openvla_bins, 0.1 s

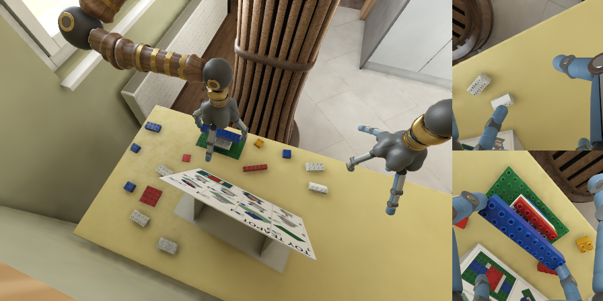R -21 -73 820, 0 46 89, 93 32 -17, 152, tips 0 -87 179, 116 0 177, 0 85 179, -123 0 175. L 485 57 716, 0 46 89, 100 0 0, 106, tips 0 62 179, 146 0 158, 0 -63 179, -146 0 157. Base. Camera 1493, 0 -46 -89

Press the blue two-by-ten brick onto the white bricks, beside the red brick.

128 128 128 128 128 128 180 128 128 128 128 128 128 128 128 128 128 128 128 128 128 128 128 128 128 137 128 128 128 128 128 128 128 128 128 128 128 128 128 128 128
